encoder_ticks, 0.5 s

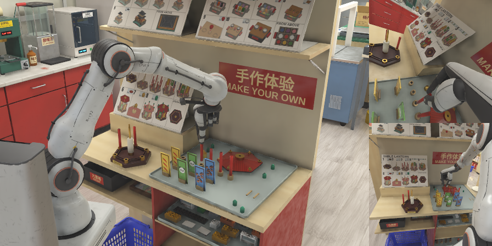R joints 41 26 91 27 60 -102, 609 -312 147, -1 1 -100, 94 34 0, 0, tips 22 52 176, 23 79 178, 9 62 93, -14 59 82, -31 59 74. Torso joints 536. Base. Camera -814 -572 831, 90 21 -39, 22 -97 0
2518,2349,3089,2350,2732,890,0,22,52,176,23,79,178,9,62,93,-14,59,82,-31,59,74,536,0,0,2048

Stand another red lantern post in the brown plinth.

2512,2322,3078,2320,2766,912,0,23,61,174,25,70,175,9,62,90,-15,60,80,-30,59,73,537,0,0,2048
